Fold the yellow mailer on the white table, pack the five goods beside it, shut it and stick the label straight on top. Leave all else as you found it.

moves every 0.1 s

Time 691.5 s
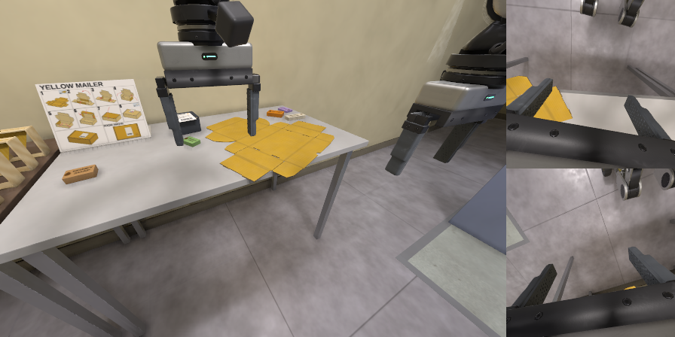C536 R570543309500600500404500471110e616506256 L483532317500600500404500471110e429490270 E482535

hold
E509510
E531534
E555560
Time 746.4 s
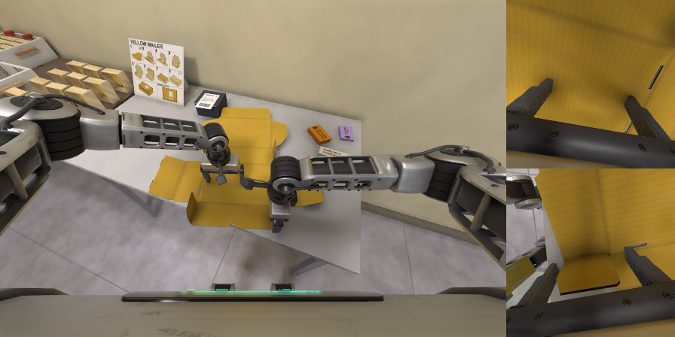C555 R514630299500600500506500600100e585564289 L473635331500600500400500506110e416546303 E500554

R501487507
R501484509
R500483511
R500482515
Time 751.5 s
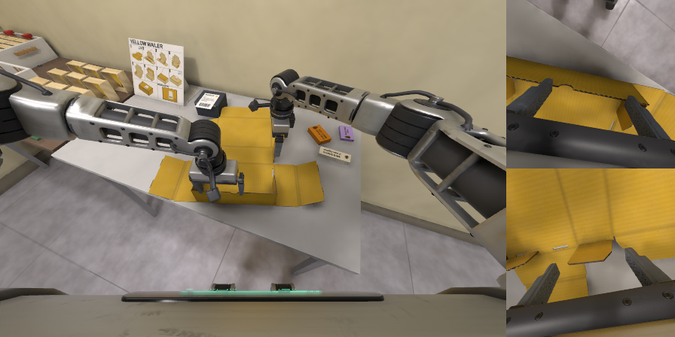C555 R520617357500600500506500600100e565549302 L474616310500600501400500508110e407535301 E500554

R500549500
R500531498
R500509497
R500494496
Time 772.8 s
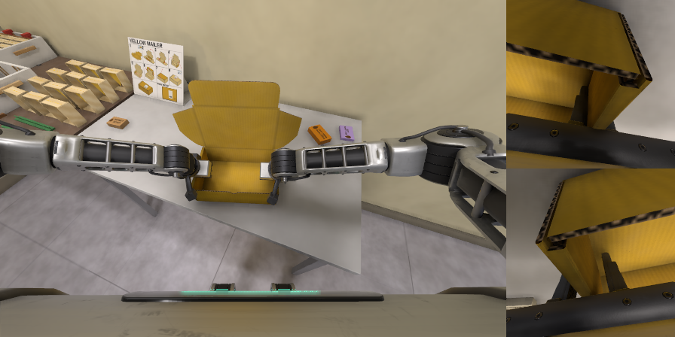C555 R518631332503591542400500507034e582557293 L453632337503591541400500508009e394545290 E500554

R505475500
R502461500 L499501501
R500456500 L499501505501501500500
R500457499499500500500 L499501511501502500500
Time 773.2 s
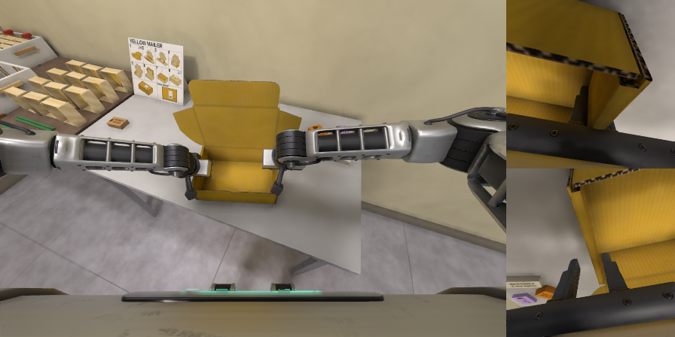C555 R519616332503591542400500507034e586549294 L453632338504591541400500508009e394545290 E500554

R505464492494504501500 L499500516501503500500
R510472484489508502500 L498500520501504501500
R516481475486509503500 L498500526501506501500
R519489469485510503500 L498500530501508500500
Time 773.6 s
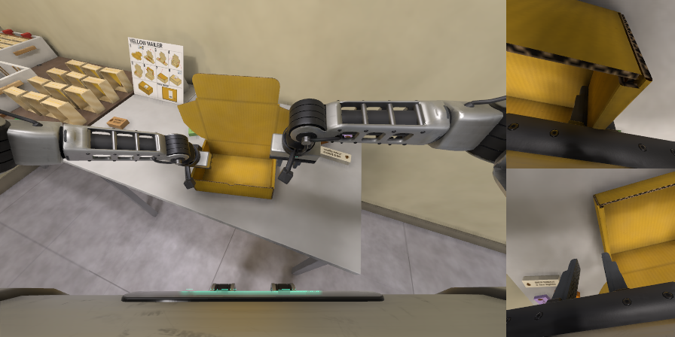C555 R524602323503597526402498518034e591543293 L452632348507591541401500517009e397544292 E500554

R521492467486510503500 L497500532501508500500
R520493466486510503500 L497500533501508500500
R521493465485510502500 L497501532501508500500
R520493468486509502500 L498501532501508500500
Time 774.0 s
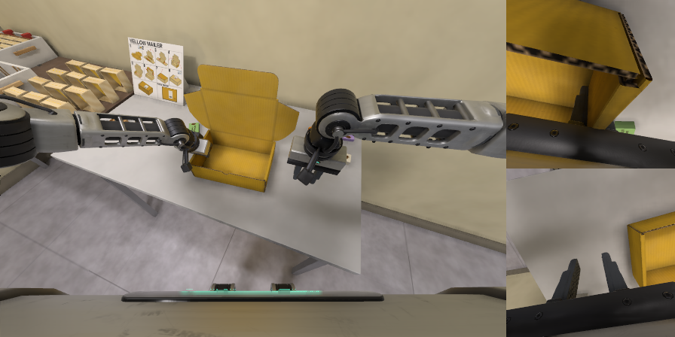C555 R532599310501600507405499532034e601541286 L452632361512591540404500528009e402543296 E500554

R512496480492505501500 L497501532501508500500
L497501530501507500500
R500501500499500500500 L499502519501504500500
L500502506501502500500
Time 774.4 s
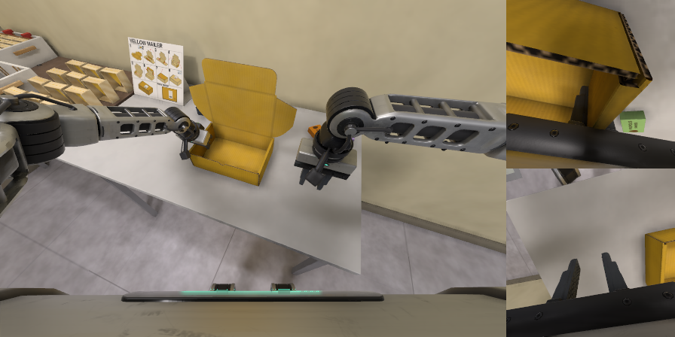C555 R535598305500600500407500536034e604540283 L451632373515591538407500537009e409545299 E500554

R500500500
hold
hold
hold
L499502501502500500525
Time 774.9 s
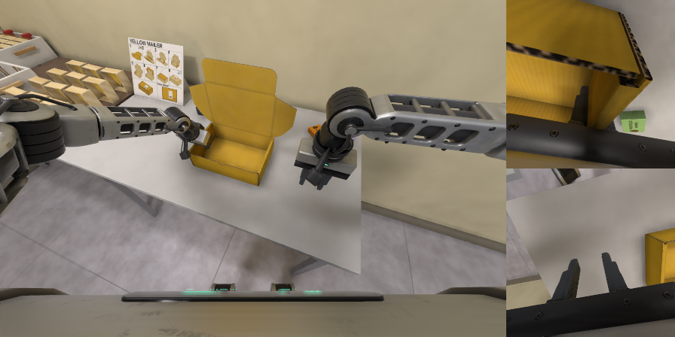C555 R535598304500600500407500536034e604540283 L451632373515591538407500537010e409545299 E500554

hold
hold
L500503499
L500500499
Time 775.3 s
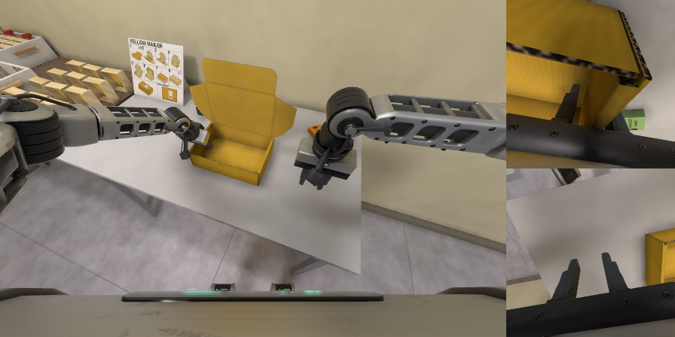C555 R535598305500600500407500536034e604540283 L451632373515591539407500537034e409545299 E500554

L500496499
L499484500
L499467500
L500457500
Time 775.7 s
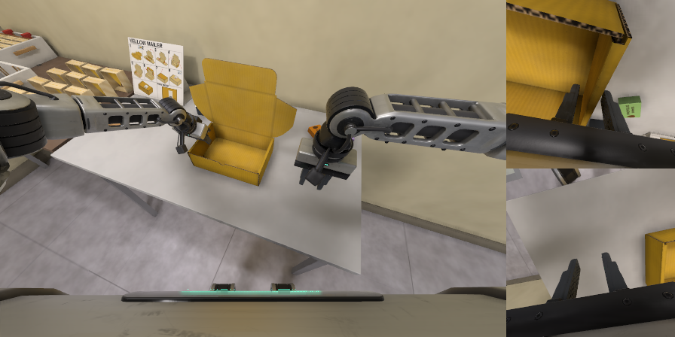C555 R535598304500600500407500536034e604540283 L451622373515590540407500537034e406540299 E500554

L500455500
L499460492497498500500
L496467478492495501500
Re500501500 L492477465490492502500e485477491
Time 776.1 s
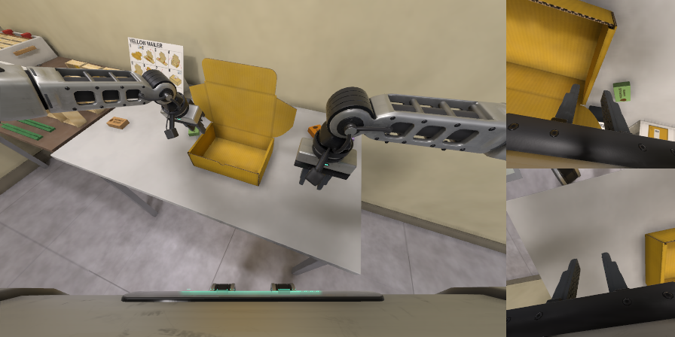C555 R535598304500600500407500536034e604540283 L449605366513593534405501532034e400530296 E500554

L490487456489491502500
L489493451487490502500
L488494450487490502500
L488494450488491502500
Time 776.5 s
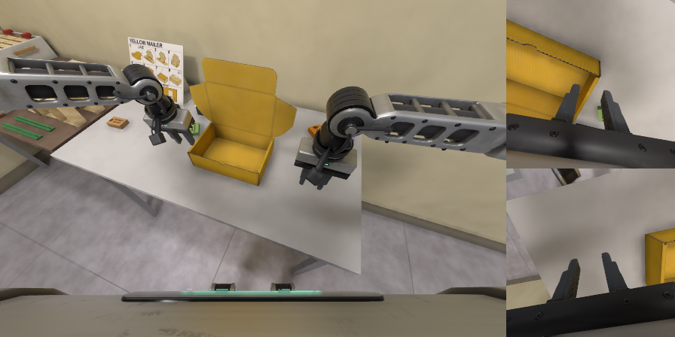C555 R535598304500600500407500536034e604540283 L444601345505598519402502517034e392523290 E500554

L488495449487491502500
L489495449487490502500e486491484
L489495450488490503500e487493484
L491496461491493502500e489497486
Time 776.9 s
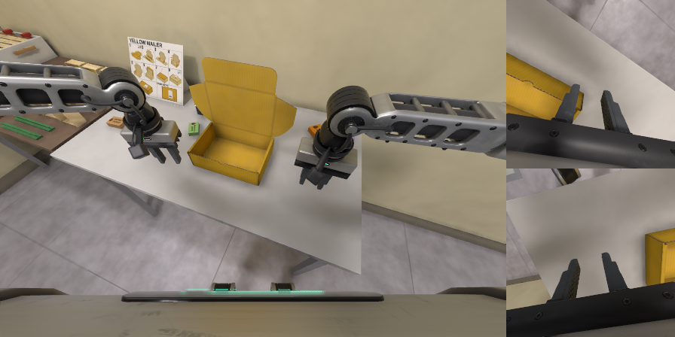C555 R535597304500600500407500536034e604540283 L439598324500600502400500503034e385520282 E500554

L495498481e493500492
hold
hold
hold
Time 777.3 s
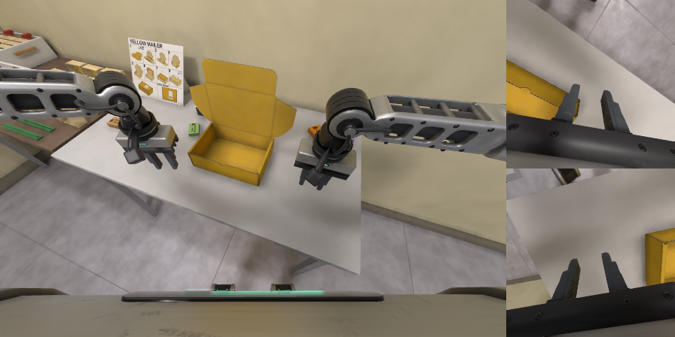C555 R535598305500600500407500536034e604541283 L438598321500600500400500502034e383521280 E500554

hold
hold
L500500499
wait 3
B499500504
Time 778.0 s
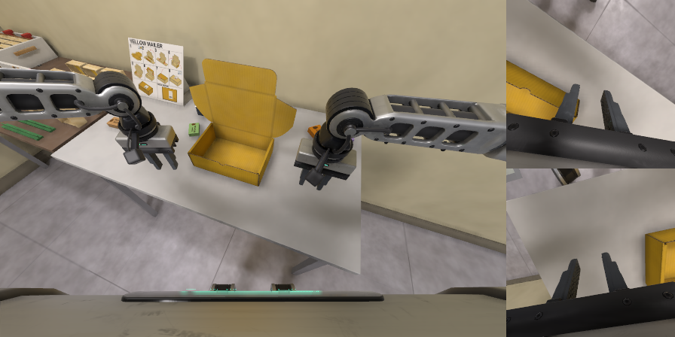C555 R535598304500600500407500536034e604541283 L438598321500600500400500502034e383521280 E500554

B495500517
B490500534
L499499499 B486499549
R499500500 L498499499 B484499558
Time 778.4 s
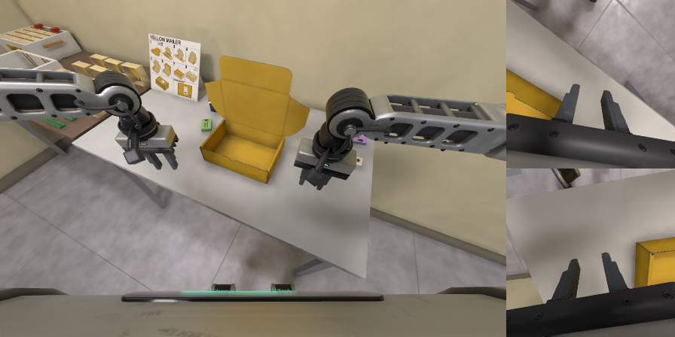C555 R535598304500600500407500536034e604541283 L438598321500600500400500502034e383521280 E500554

B482499563
R499500500 B483499561
L500500499 B485499554
B488499541
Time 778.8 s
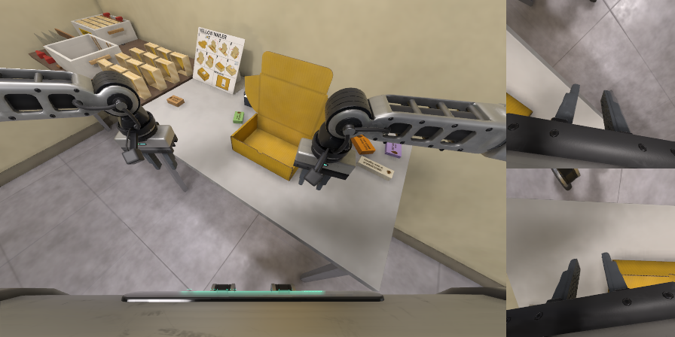C555 R535598305500600500407500536034e604541284 L438598321500600500400500502034e383521280 E500554

B493500525
R501500500 L501500501 B499500512
L502501502 B509500515
L501501501 B521501530
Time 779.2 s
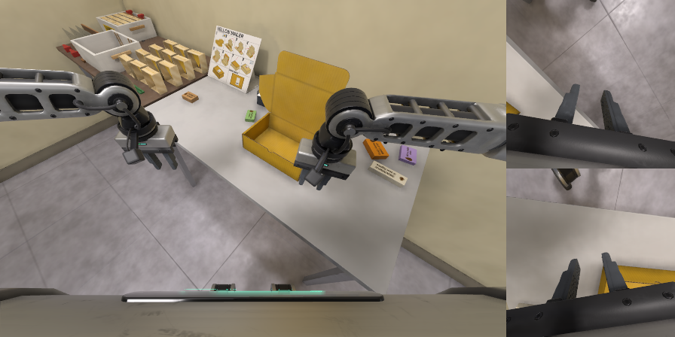C555 R535598305500600500407500536034e604541284 L438598321500600501400500502034e383521281 E500554

L499501501 B531501546
B535502553
B531501549
B522501535
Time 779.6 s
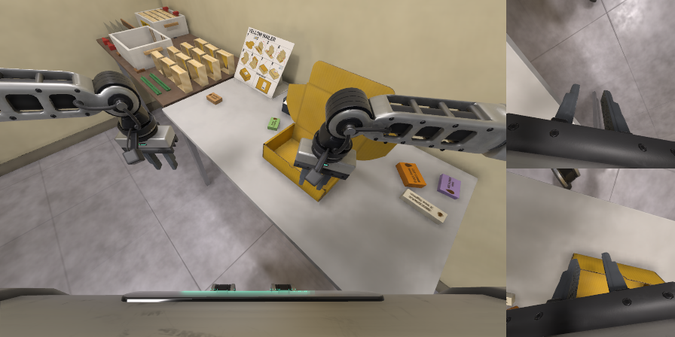C555 R535598304500600500407500536034e604541283 L438599321500600500400500502034e383521280 E500554

B510500516
L501499499
hold
hold
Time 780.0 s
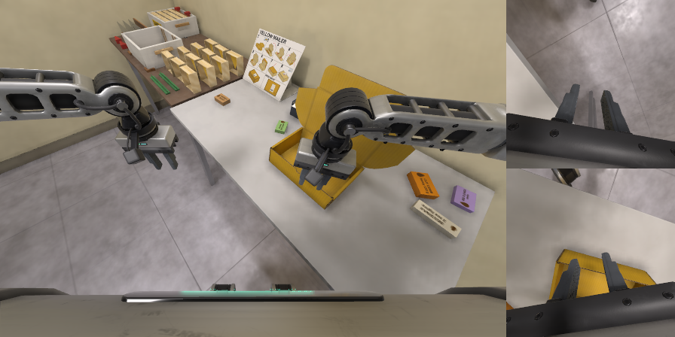C555 R535598305500600500407500536034e604541283 L438598321500600500400500502034e383521280 E500554

hold
hold
R501500500
hold
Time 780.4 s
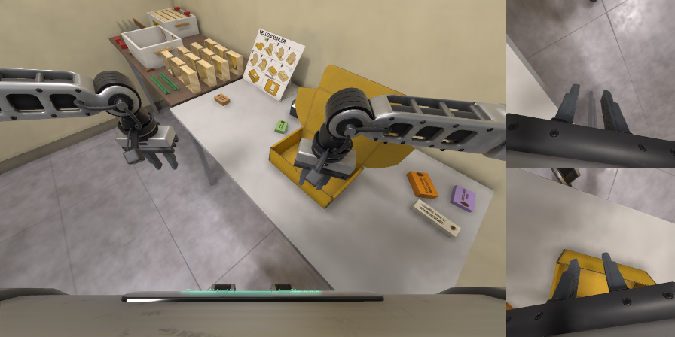C555 R535598305500600500407500536034e604541283 L438598321500600500400500502034e383521280 E500554

hold
R514501499500506500540
R527503498500513501540
R530503498500517502538
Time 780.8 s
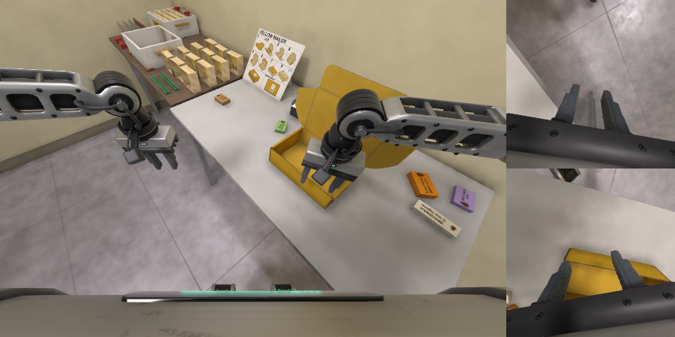C555 R541599304499600500411499545075e609540278 L438598321500600500400500502034e383521280 E500554

R527502498501518501500
R525502498501518501500
R526502498500519501500
R527502498500519501500
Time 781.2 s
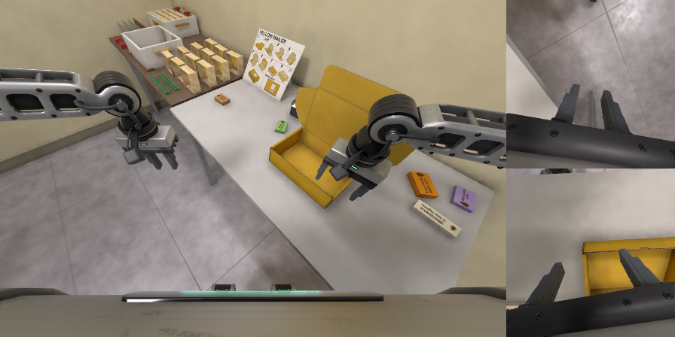C555 R553600303498600501427497568084e617539266 L438598321500600500400500502034e383521280 E500554

R526502498500518501500
R526501498500518501500
R526501498500519501500
R526501498501519501500
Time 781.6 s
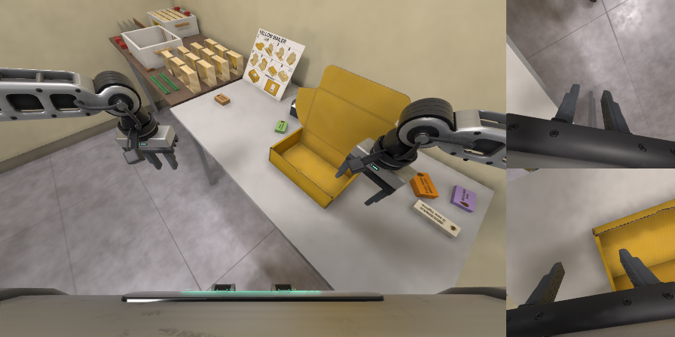C555 R563600302497600502446496584084e622536255 L438598321500600500400500502034e383521280 E500554

R526501498501518501500
R526500499500518501500
R526500499500519501500
R526500499500519501500
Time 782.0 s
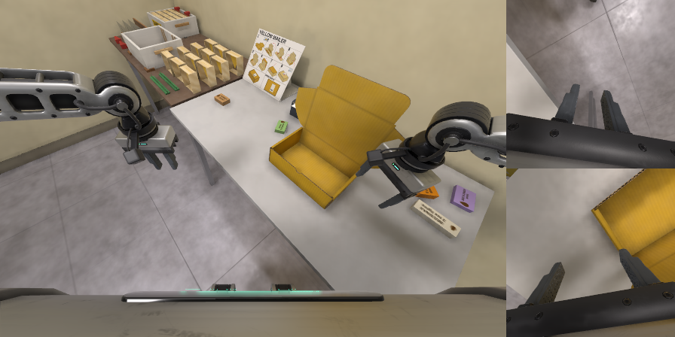C555 R576601301496600504476495597084e625533245 L438598321500600500400500502034e383521280 E500554

R527500498500518501500
R526500498501518501500
R526500498501519501500
R526500498500519501500
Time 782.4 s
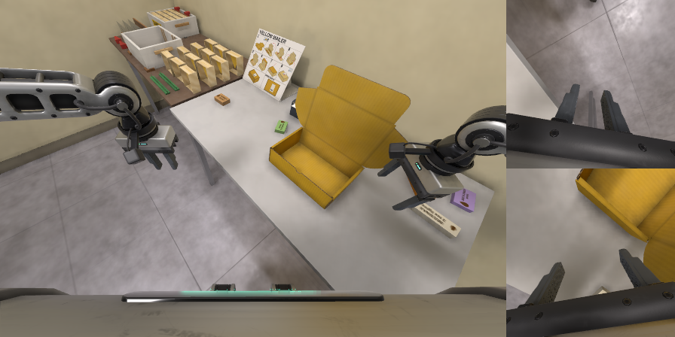C555 R588601300495600507505494600084e626530236 L438598321500600500400500502034e383521280 E500554

R526500499500518501500
R526501500501518501500
R526501499501518501500
R526502500500519502500
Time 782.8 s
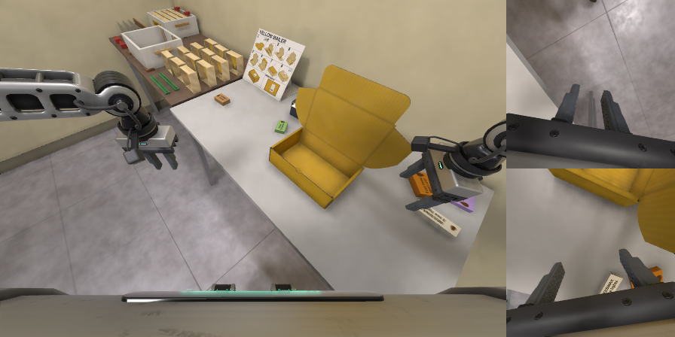C555 R598601299495600508530493595084e626527229 L438598321500600500400500502034e383521280 E500554

R526503502500519501500
R526504503500518501500
R526504504500518501500
R525505505501519501500
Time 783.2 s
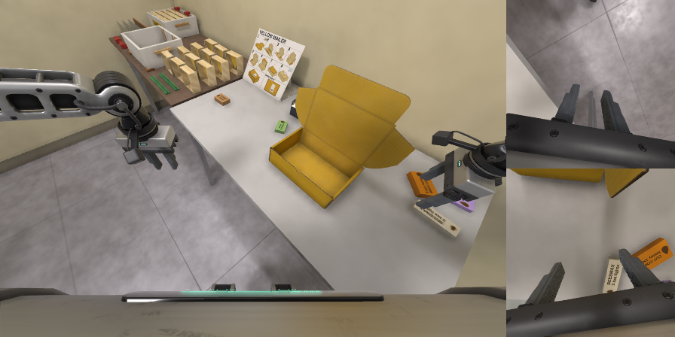C555 R611602300496599510559494581084e626526227 L438598321500600500400500502034e383521280 E500554

R524507507501519501500
R523508508500518501500
R522509509500518501500
R522510510501519501500
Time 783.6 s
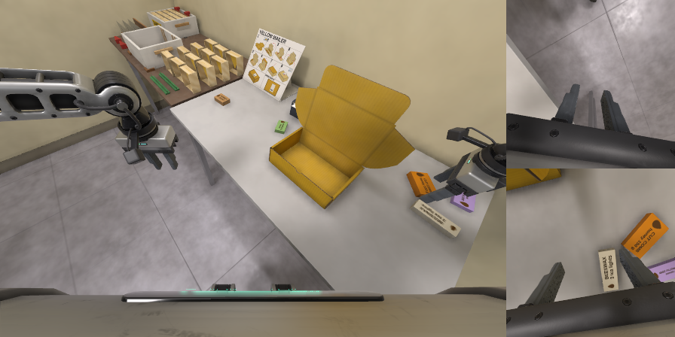C555 R620605303497599511577495563084e626527229 L438598321500600500400500502034e383521280 E500554

R521510511501519501500
R520511512500518501500
R519511514500518501500
R519512514501518501500
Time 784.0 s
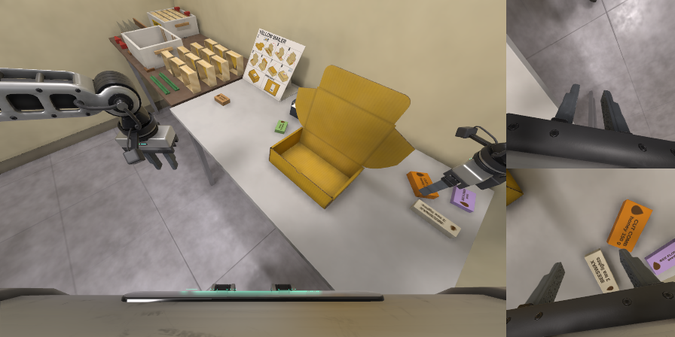C555 R631611308498599512594497535084e626530235 L438598321500600500400500502034e383521280 E500554

R519512514501519501500
R518512514500519501500
R517512515500518500500
R518512514501518500500e497506519
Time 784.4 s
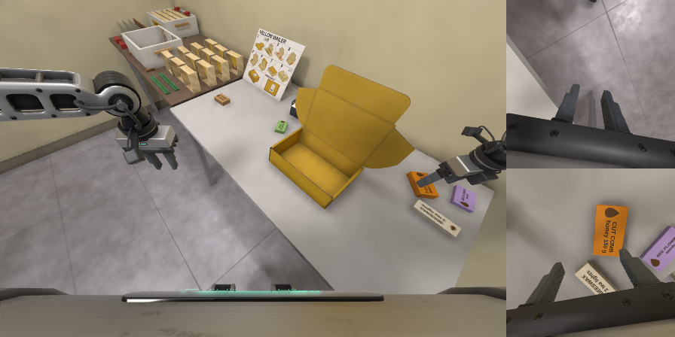C555 R638615314500599513599499510084e625534242 L438598321500600500400500502034e383521280 E500554

R519513514501518501500
R520513516501517501500
R519514515500514500500
R512508510500508500500
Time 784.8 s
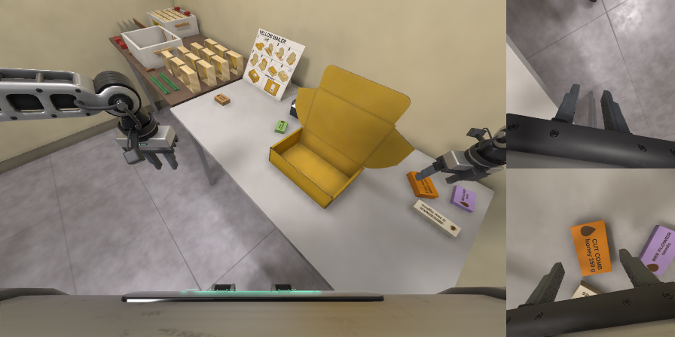C555 R648622321503599513598500482084e622538252 L438598321500600500400500502034e383521280 E500554

hold
hold
hold
R499511501
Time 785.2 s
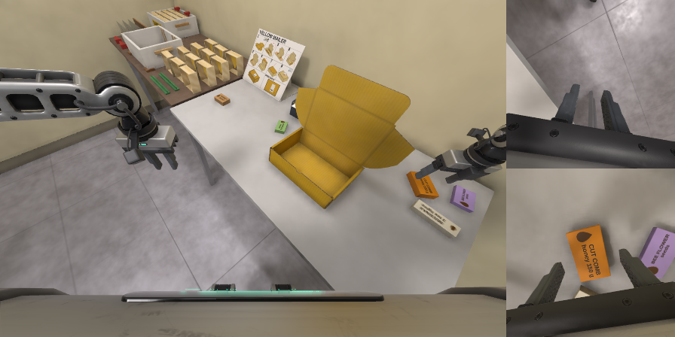C555 R649623322503599513598500479084e622539254 L438598321500600500400500502034e383521280 E500554

R497522502500498500500
R497525501
R499522500
R500515500
